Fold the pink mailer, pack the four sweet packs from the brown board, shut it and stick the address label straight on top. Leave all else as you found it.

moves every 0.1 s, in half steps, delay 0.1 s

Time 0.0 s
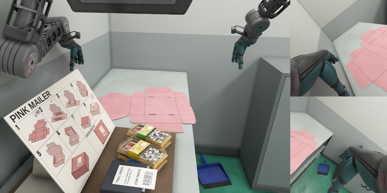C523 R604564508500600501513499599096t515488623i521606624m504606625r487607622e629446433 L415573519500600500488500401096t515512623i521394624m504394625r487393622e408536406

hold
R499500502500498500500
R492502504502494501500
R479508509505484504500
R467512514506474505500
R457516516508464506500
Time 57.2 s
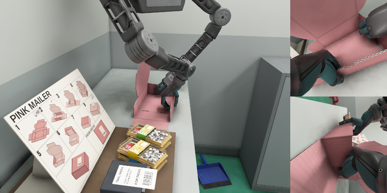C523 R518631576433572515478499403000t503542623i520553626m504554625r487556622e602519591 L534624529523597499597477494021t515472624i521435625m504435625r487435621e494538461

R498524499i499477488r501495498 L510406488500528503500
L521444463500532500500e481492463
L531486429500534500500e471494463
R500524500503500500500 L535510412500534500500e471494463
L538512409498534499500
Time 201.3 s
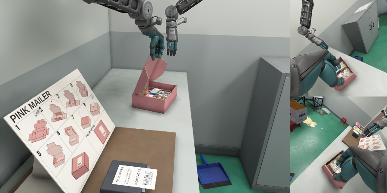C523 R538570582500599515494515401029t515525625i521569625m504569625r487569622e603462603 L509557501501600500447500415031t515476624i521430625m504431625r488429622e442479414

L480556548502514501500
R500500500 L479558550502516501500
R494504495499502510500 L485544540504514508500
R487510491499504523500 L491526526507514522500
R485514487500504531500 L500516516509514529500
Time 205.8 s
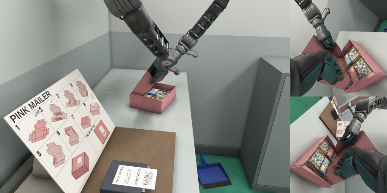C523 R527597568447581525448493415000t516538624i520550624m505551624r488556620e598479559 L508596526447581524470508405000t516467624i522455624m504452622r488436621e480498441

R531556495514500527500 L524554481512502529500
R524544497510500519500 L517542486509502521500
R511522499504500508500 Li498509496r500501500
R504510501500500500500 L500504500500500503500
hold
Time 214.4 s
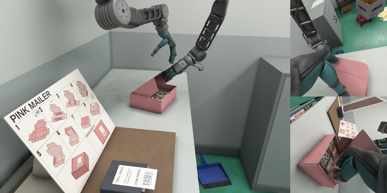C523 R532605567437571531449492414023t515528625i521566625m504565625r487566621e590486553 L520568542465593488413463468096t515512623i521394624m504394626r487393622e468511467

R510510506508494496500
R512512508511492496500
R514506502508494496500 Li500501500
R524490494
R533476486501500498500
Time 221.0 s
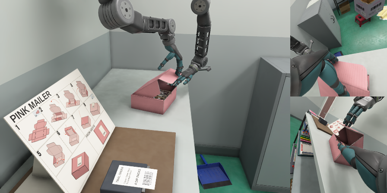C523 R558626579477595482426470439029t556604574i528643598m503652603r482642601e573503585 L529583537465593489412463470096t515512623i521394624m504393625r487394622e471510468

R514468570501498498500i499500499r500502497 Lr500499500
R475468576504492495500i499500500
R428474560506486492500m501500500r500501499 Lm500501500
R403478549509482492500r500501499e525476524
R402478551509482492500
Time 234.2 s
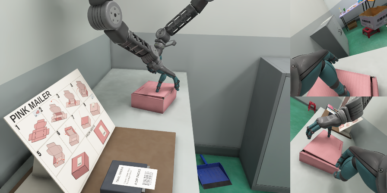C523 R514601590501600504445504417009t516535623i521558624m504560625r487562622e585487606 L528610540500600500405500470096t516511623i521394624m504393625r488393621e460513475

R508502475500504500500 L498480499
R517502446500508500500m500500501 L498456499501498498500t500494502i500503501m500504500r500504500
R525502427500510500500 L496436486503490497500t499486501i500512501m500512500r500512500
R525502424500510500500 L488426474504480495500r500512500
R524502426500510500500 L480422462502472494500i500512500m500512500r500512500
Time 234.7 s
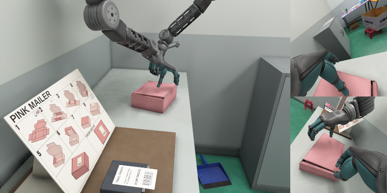C523 R518601577502600504440504420014t515532624i521561625m504561626r487562622e589486600 L527598537502600502407502463082t515500625i521405626m504403625r488403622e457512463

R524500426500510500500 L477418459504470493500i500511500m500512500r500512500
R524500426500512500500 L475418458505468494500t500498499i500513500m500512500r500512500e501456393
R525502427500512500500 L475418458505466494500t500499498i500512500m500512500r500512500
R525502427500510500500 L479418456504466493500t500493499i500512500m500512500r500512500
R523504430500510500500 L477418459505468494500t500491500i500505500m500510500r500505500
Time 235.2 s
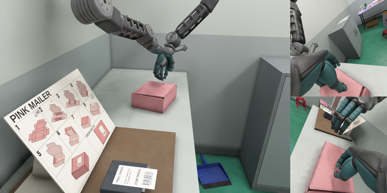C523 R525602557502600503432504427014t515532624i521561625m504561626r487562622e594484587 L521576526507600507422510438057t515493625i521422625m504421626r488421622e457500436

R515518452 L477418457504468495500t500490500i500505500m500505500r500505500
R506536481 L478420458504468495500t500489500i500503500m500503500r500503500
R499542502 L484446473503478497500t501494499i500506499m500503499
R500538503500502500500 L492478491501492498500t500499500i500501500m500501500
R502532501 Lt500493499i500504500m500503500
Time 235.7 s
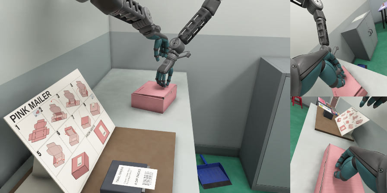C523 R527610551502600503430504429014t515532624i521561625m504561626r487562622e591488583 L516560518509599511438514423037t515481624i521429625m504428625r488426622e459485419

R500528500 Lt501481496i500509498m500505499
R500526500e481516513 Lt500498500i500499500m500499500
R502526501m500501500
R503524505
Rm500504501
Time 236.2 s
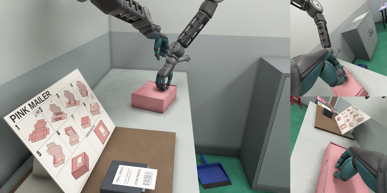C523 R526613551502600503429503430012t515532624i521559624m504559624r487562622e588491584 L516560518509599511438514423034t515477624i521428625m504428625r488427622e459485419

Ri500503502
Rm499505502 Lt500501500
Ri500504502
R503524505503498500500
Ri500506503m500505503
Rt500502501 L498496499
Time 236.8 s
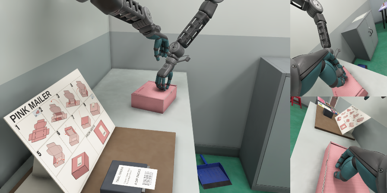C523 R526613550502600502429503429012t515532624i521558624m504560624r487562622e588491584 L516560518509599511438514423036t515479624i521428625m504427625r488427622e459485419

Ri501507503
Rm500506503
Ri501508502
Ri501509502
R505518504m500506503
R503498503t500501499i501509502
R502472507i501509502
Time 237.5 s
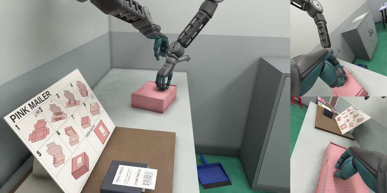C523 R527613551502600503429504429012t515533625i521560625m504561625r487562622e589490584 L516560518509599511438514423036t515479624i521428625m504427625r488427622e459485419

R494446516501496498500t500499500i500504501
R488426529501490498500t500499500i499496499m500497498
R482418540503486500500t500499500i499494499m500496498e527460536
R480412548502484501500m500496498e523458551
R479410553500482500500i500497499e516460555
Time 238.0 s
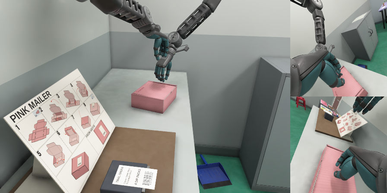C523 R524596558502600505435505424015t515533624i521563626m504563626r487562622e597481590 L516560518509599511438514423036t515479624i521428625m504427625r488427622e459485419

R477410552501482498500e509460560
R477412549501484498500 L500502500
R479412550501484498500
R477412552501484498500
R477410552501484498500
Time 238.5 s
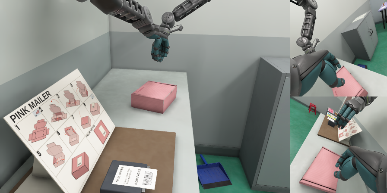C523 R518572571502600506448507415013t515533624i521561625m504562625r487562622e598469607 L516560518509599511438514423036t515479624i521428625m504427625r488427622e459485419

R477412552501482498500
R482426543501484498500e480452570
R489460522500492500500
hold
hold
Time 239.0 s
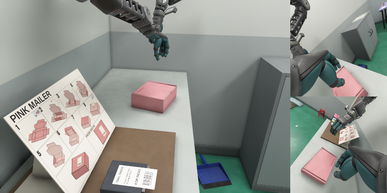C523 R514554581502600507459508409013t515533624i521561625m504562625r487562622e595460620 L516560518509599511438514423036t515479624i521428625m504427625r488427622e459485419

hold
hold
R500500500
R499500502
hold
R499502502
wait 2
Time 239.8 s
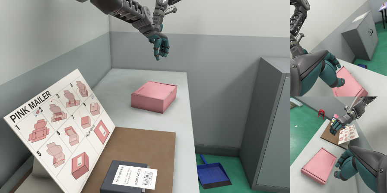C523 R513555581502600507458507409013t515533624i521561625m504562625r487562622e595460619 L516560518509599511438514423036t515479624i521428625m504427625r488427622e459485419

hold
B500501503
B498502510
B497504519
B496507528
B494509536
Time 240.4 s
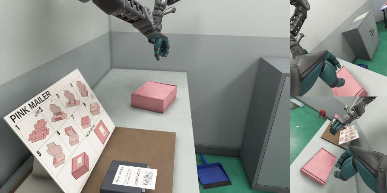C523 R511555580502600507462507408013t515533624i521561625m504562625r487562622e589460622 L516560517509599512441514421036t515479624i521428625m504427625r488427622e464485415

B493511544
B493514552
B492516558
B491518564
B492520569
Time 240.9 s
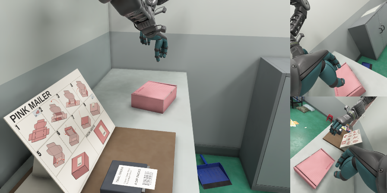C523 R498555573500600508479507402013t515533624i521561625m504562625r487562622e566460629 L515560512506599513456514411036t515479624i521428625m504427625r488427622e484485401

B493522574
B493524578
B494526581
B495527583
B497528583
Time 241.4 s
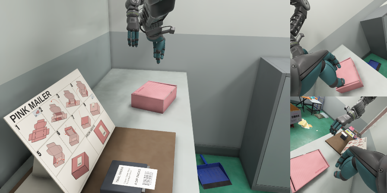C523 R479555558498600507508507401013t515533624i521561625m504562625r487562622e527460630 L512560504502599514483514402036t515479624i521428625m504427625r488427622e514485388

B499528583
B501527582
B502526581
B503525578
B505523574
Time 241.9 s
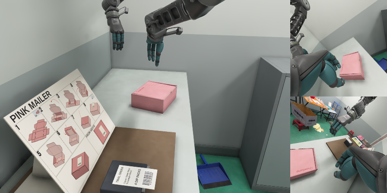C523 R460555535496600507538508408013t515533624i521561625m504562625r487562622e484460619 L508560494498599514514514402036t515479624i521428625m504427625r488427622e544485384

B506521569
B506519564
B506516559
B506514552
B506511544
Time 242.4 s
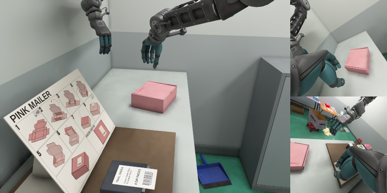C523 R447555514495600505559507420013t515533624i521561625m504562625r487562622e451460602 L504560486495599513537514408036t515479624i521428625m504427625r488427622e564485388

B505509536
B504507528
B503505520
B501502511
hold
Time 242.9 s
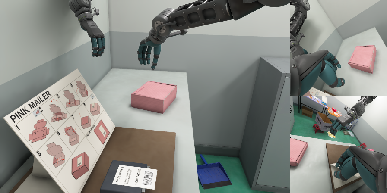C523 R442555504494600505567507427013t515533624i521561625m504562625r487562622e439460594 L502560482493599513547514413036t515479624i521428625m504427625r488427622e571485391

hold
hold
hold
hold
R500502500 L500502500
R500512500e500512500 L500512500e500512500
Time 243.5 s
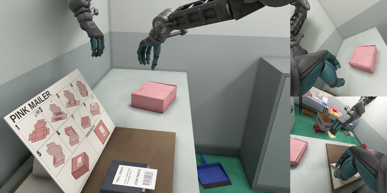C523 R443555504494600505568507427013t515533624i521561625m504562625r487562622e439461594 L502560482493599513547514413036t515479624i521428625m504427625r488427622e571485391

R500526500e500526500 L500526500e500526500
R500538500e500540500 L500538500e500538500
R500548500e504548498 L500548500e497544500
R500552500e507552498 L500552500e497546500
R500546500e501546498 L500546500e498544499
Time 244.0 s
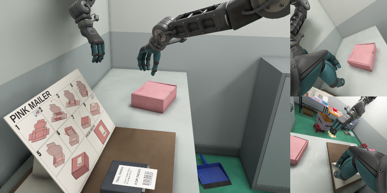C523 R443564504494600505568507427013t515533624i521561625m504562625r487562622e440471594 L502569482493599513547514413036t515479624i521428625m504427625r488427622e571495392

R500542500e497542500 L500542500e500542500
R500542500e500542500 L500542500e500542500
R500542500e500542500 L500542500e500542500
R500540500e500540500 L500540500e500542500
R500540500e500540500 L500540500e500540500
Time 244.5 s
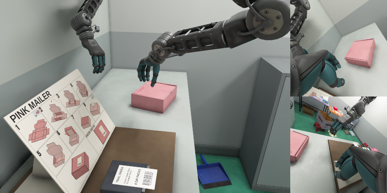C523 R442576504494600505568507427013t515533624i521561625m504562625r487562622e440483594 L502581482493599513547514413036t515479624i521428625m504427625r488427622e571507391

R502540501e500540500 L500540500e500540500
R500540500e499540502 L500540500e500540500
R500536500e497538500 L500536500e503540500
R500528500e492530504 L500528500e506536500
R500514500e493516502 L501514498
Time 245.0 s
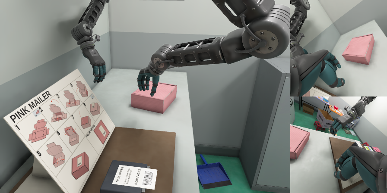C523 R443586504494600505568507427013t515533624i521561625m504562625r487562622e439492594 L502591482493599513547514413036t515479624i521428625m504427625r488427622e571517391

L500504500
hold
hold
R500502500
L498500499
L495500469500504500500
